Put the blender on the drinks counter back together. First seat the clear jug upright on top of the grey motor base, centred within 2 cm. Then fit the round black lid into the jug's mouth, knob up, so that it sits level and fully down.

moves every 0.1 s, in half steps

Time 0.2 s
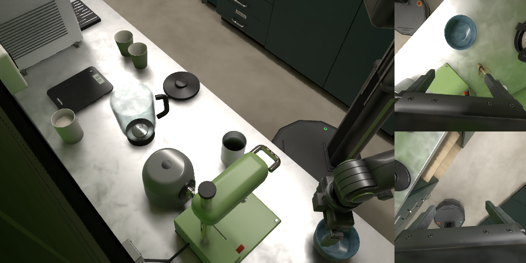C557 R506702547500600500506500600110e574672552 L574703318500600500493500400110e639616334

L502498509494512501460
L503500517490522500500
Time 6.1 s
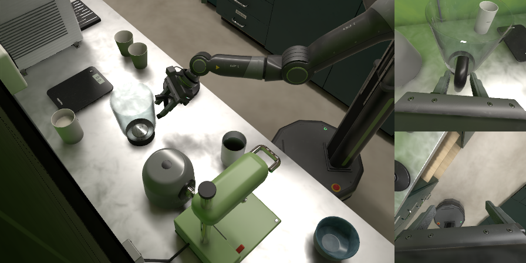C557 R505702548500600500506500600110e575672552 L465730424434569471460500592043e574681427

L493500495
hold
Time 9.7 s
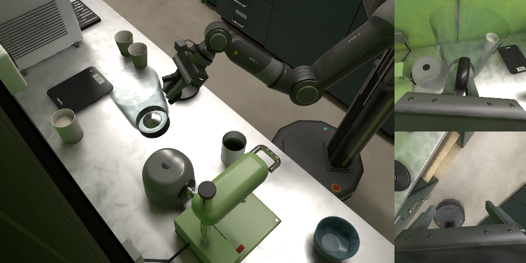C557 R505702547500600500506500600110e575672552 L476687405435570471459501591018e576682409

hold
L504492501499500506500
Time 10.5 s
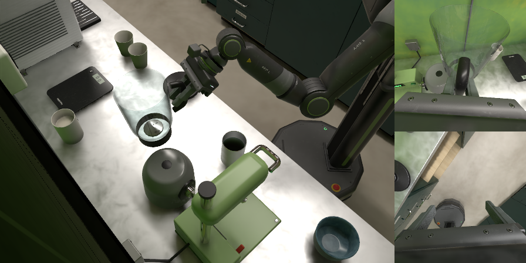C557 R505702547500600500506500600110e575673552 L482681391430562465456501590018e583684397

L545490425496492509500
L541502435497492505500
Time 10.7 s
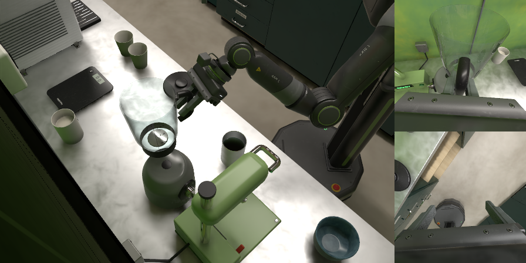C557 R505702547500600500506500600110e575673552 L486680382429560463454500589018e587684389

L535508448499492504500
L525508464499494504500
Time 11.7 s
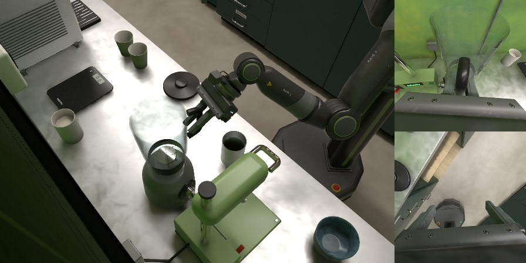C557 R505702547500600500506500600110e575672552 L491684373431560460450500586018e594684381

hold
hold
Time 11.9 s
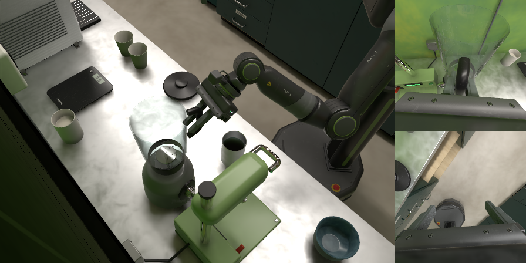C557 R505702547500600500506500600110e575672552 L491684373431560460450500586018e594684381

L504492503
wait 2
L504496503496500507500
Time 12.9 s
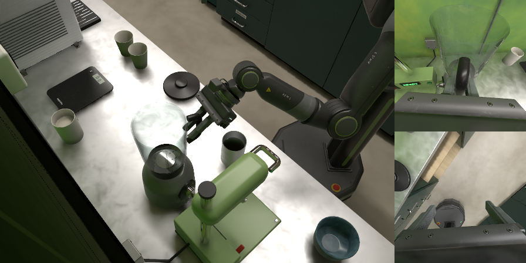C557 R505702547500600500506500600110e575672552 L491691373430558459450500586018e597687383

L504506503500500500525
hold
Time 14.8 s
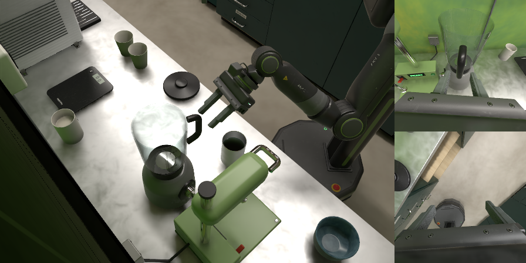C557 R506702547500600500506500600110e575672552 L505684382430559461451500587043e602691385

L521476582511518484500
L479498586516520481500
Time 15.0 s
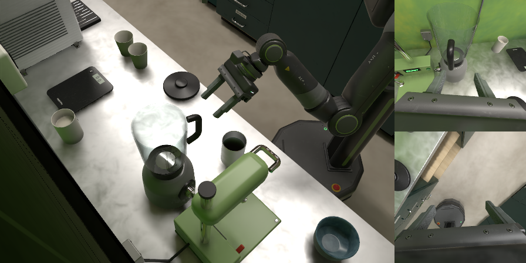C557 R506702547500600500506500600110e575672552 L505682392431566469458498591068e599691388

L447518583518520479500
L435530581516518479500
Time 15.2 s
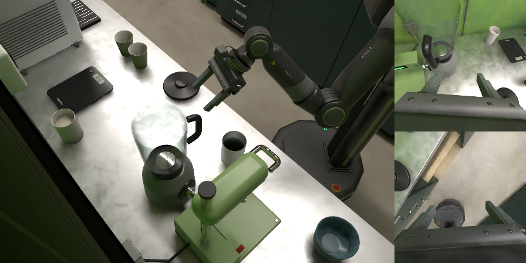C557 R505702547500600500506500600110e574672552 L498685401435573479464495593074e592689394

L436536577516518483500
L438540575513516484500
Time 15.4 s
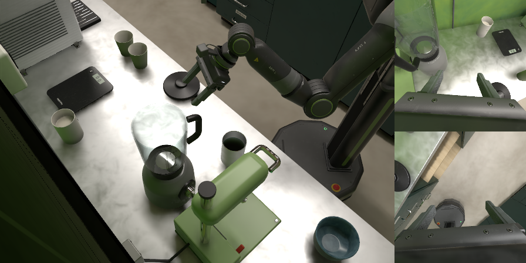C557 R505702547500600500506500600110e575672552 L490690409439578487470492595074e585687400

L442544574511516486500
L448548577510516490500
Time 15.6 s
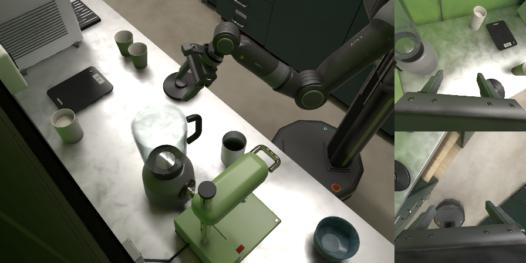C557 R505702547500600500506500600110e575672552 L484695418443582494475490596074e580685407

L454552579508516491500
L462554580505516493500
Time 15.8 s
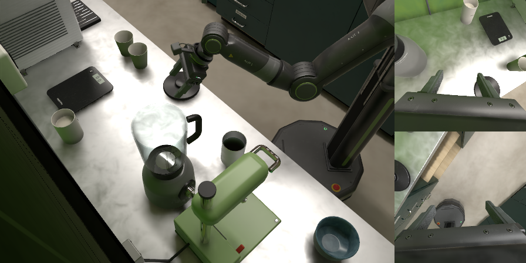C557 R505702547500600500506500600110e575672552 L479701427446584500481488597074e576683413

L470556582505516495500
L483560584501516496500
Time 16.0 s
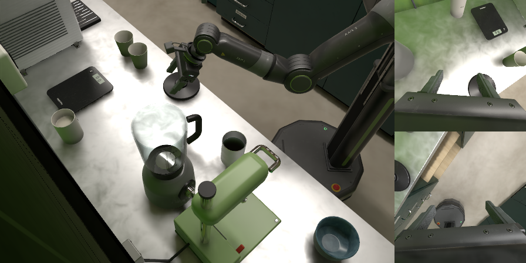C557 R505702548500600500506500600110e575672552 L475708436448586504487487598074e574681419

L495560585498514500500
L510560584497514504500
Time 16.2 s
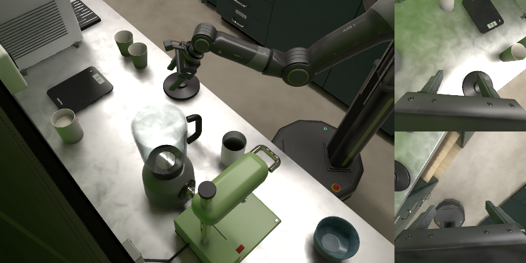C557 R505702548500600500506500600110e575672552 L475715446448585506492488599074e574681426

L522560582495514505500
L533558578493514507500
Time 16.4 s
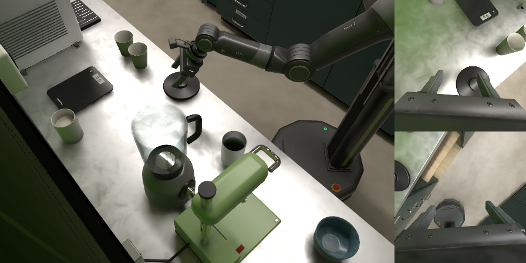C557 R505702548500600500506500600110e575672552 L478722455447585507498491600074e577683432

L542554576490514508500
L550552569490514510500
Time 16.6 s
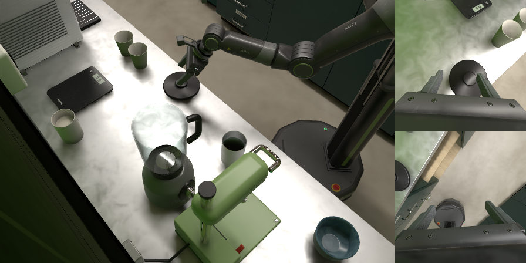C557 R505702548500600500506500600110e575672552 L483728464445583506504495600074e583687439

L549550563490514510500
L536544546493512507500
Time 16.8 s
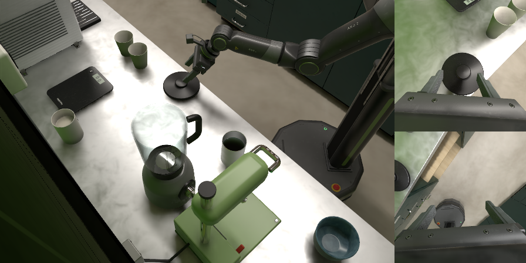C557 R506702548500600500506500600110e575672552 L488734470442581506509499600074e589690444

L521534529495510503500
L508518510498506502500
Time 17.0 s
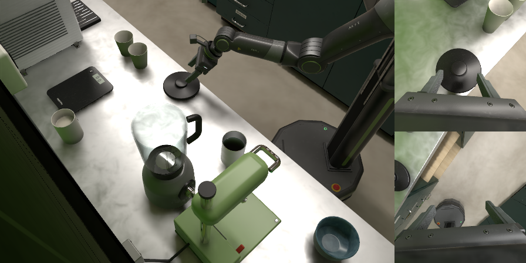C557 R506702548500600500506500600110e575672552 L489737473442581507512501599074e592690447

L504506501
hold
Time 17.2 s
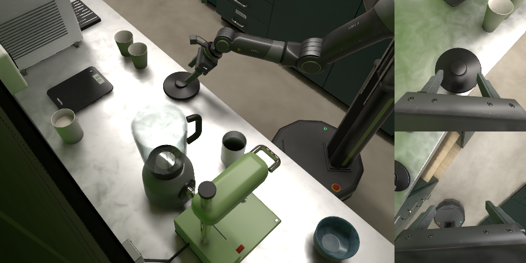C557 R505702548500600500506500600110e575672552 L489738473442581507513501599074e592690447

hold
hold
hold
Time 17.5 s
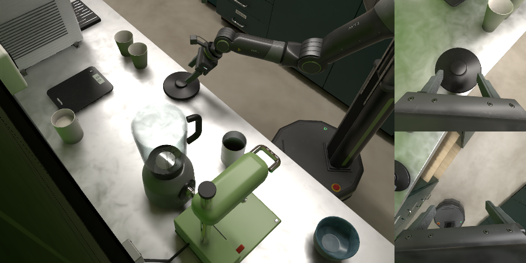C557 R505702548500600500506500600110e575672552 L489738473442581507513500599074e592691447

L503498496
L501498494
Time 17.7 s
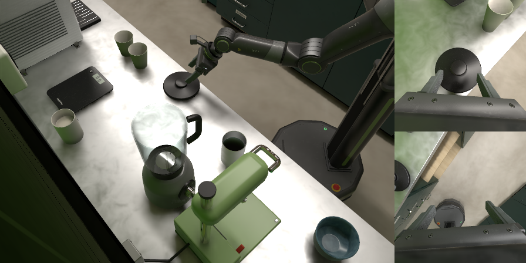C557 R505702548500600500506500600110e575672552 L489738473442581507513500599074e592691447

hold
hold
hold
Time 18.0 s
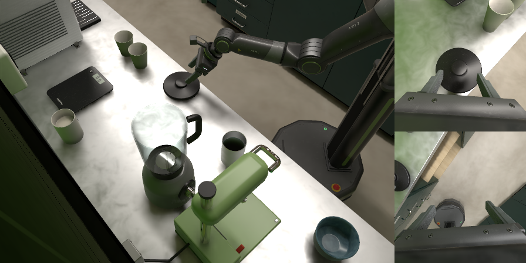C557 R505702548500600500506500600110e575672552 L489738472442581507513500599074e592691446

L494508499
L484522501
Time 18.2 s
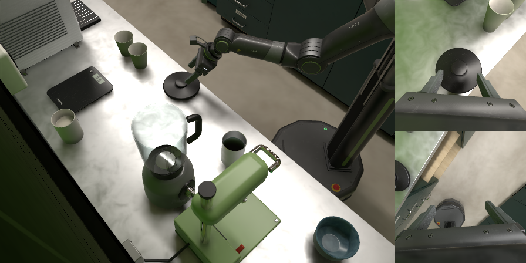C557 R506702548500600500506500600110e575672552 L489739472442581507513500599074e591690446

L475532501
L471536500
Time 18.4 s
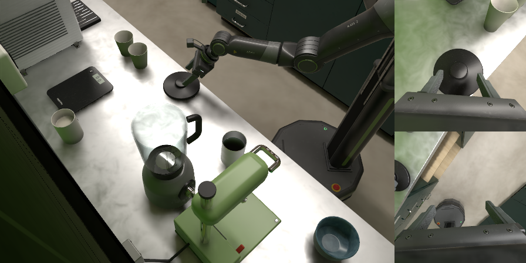C557 R506702548500600500506500600110e575672552 L486743473442581507513501599074e587688446

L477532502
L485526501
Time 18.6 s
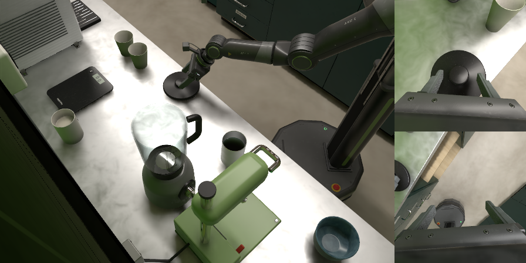C557 R505702548500600500506500600110e575672552 L482747473442581507513500599074e582684445

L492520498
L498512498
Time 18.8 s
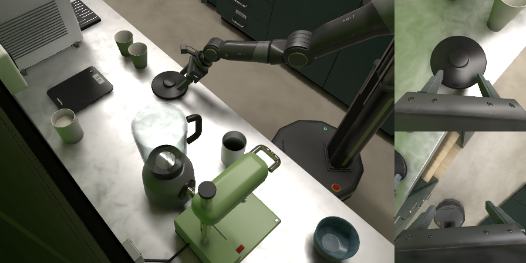C557 R505702548500600500506500600110e575672552 L481749473442581507513500599074e579681445

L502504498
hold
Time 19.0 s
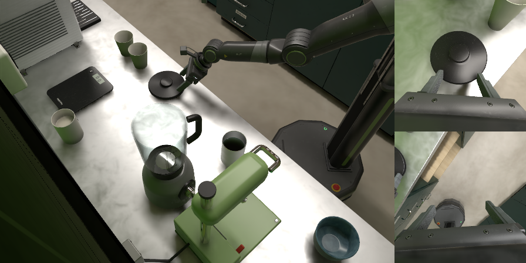C557 R505702548500600500506500600110e575672552 L480750473442581507512500599074e578680446

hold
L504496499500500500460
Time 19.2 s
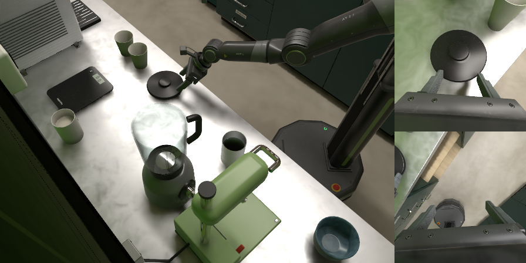C557 R505702548500600500506500600110e575672552 L480750473442581507512500599074e578680446

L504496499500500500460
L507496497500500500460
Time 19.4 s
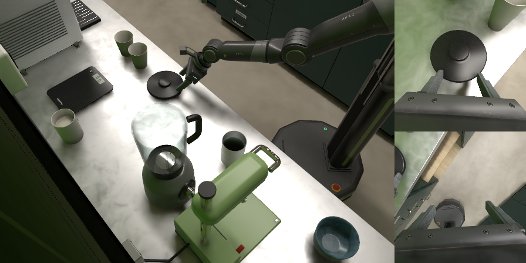C557 R505702548500600500506500600110e575672552 L480750474442581507512501599074e577680446

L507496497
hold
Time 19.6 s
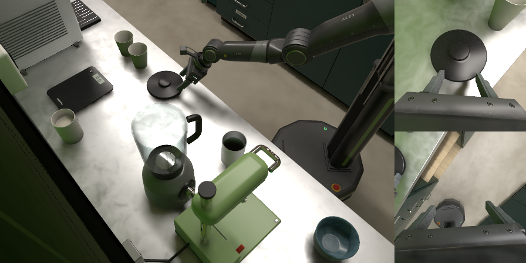C557 R505702548500600500506500600110e575672552 L480750473442581507512501599061e578680446

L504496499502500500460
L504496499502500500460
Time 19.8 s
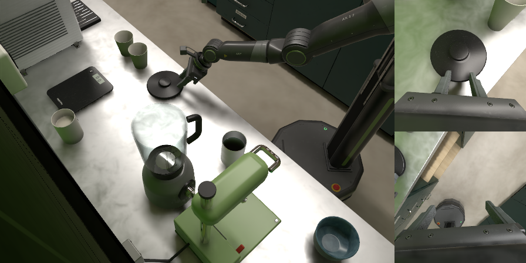C557 R505702548500600500506500600110e575672552 L480750474442581507512500599034e578680446

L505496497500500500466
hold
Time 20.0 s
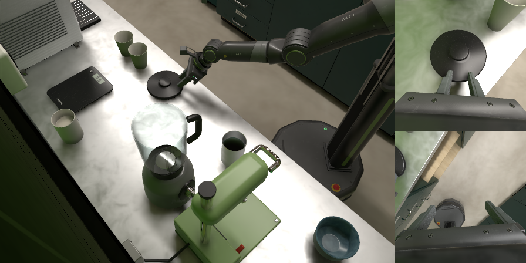C557 R505702548500600500506500600110e575672552 L480750474442581507512500599034e578680446

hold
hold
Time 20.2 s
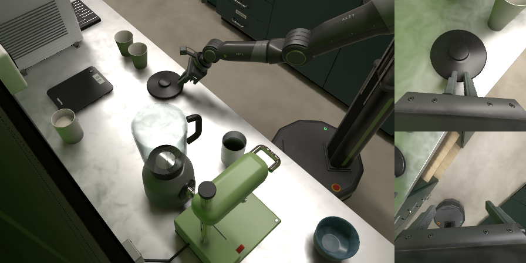C557 R505702548500600500506500600110e575672552 L480750474442581507512500599007e578680446

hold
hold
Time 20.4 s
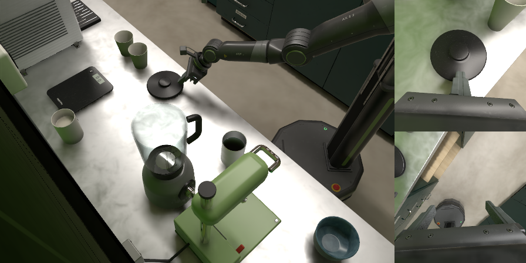C557 R505702548500600500506500600110e575672552 L480750474442581507512500599000e578680446

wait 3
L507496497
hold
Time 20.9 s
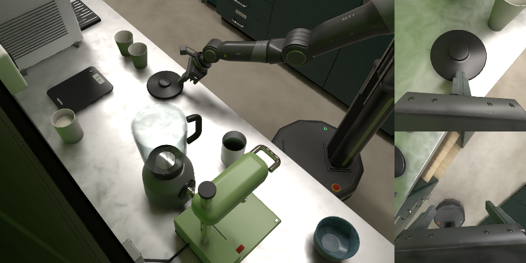C557 R505702548500600500506500600110e575672552 L480750473442581507512500599000e578680445

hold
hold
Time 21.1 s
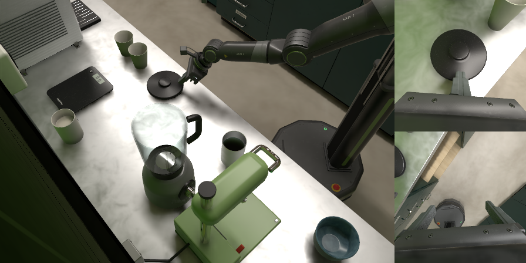C557 R505702548500600500506500600110e575672552 L481750473442581507512500599000e578681445

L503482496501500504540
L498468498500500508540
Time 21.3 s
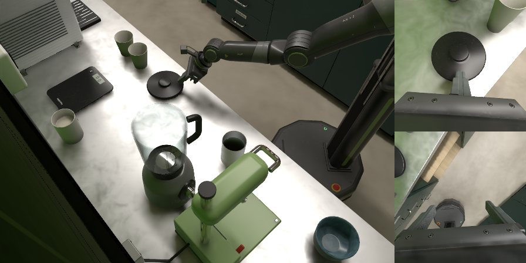C557 R505702548500600500506500600110e575672552 L480748473440580508512500599000e579682445

L490452498501498515540
L478442498502498519540
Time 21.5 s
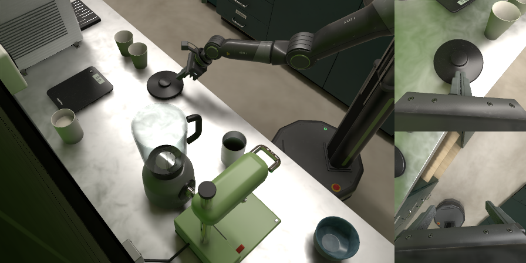C557 R505702548500600500506500600110e575672552 L478742473435576508512500599007e582684445

L472454498503498517540
L474470499502498513540
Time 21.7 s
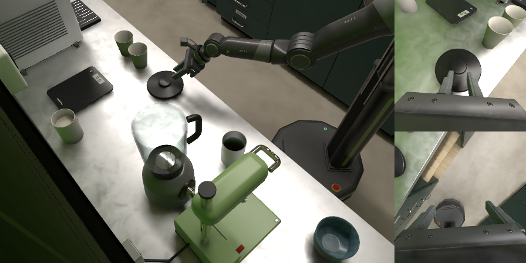C557 R506702548500600500506500600110e575672552 L475738474431572508511500599036e581684445

L486484497500498508540
L498494498500500502531
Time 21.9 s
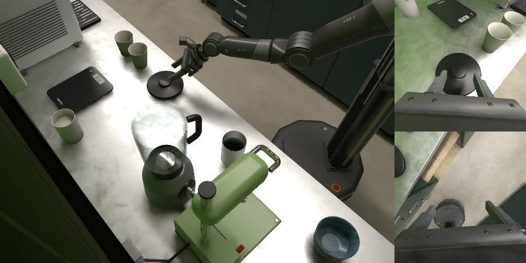C557 R505702548500600500506500600110e575672552 L473737474429570507510500599065e581683445

L504498499500500500500
L505496497
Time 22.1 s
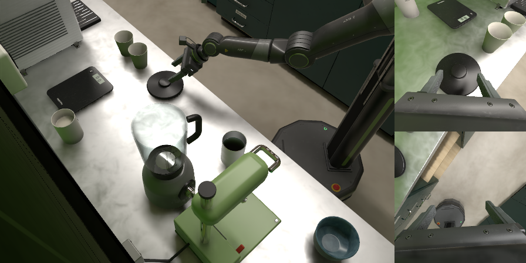C557 R505702548500600500506500600110e575672552 L473737474429570507510500599074e580683445

hold
R502502498
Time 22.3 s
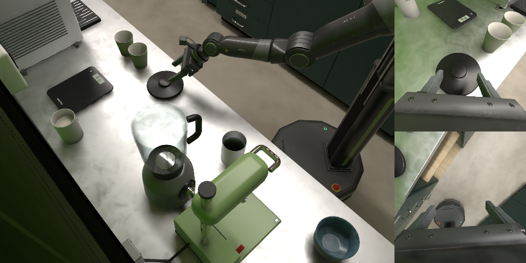C557 R505702548500600500506500600110e575672552 L473737474429570507510500599074e581683445

R502510498e494506499 L502496498e492506498
R502518498e494516499 Le496518499
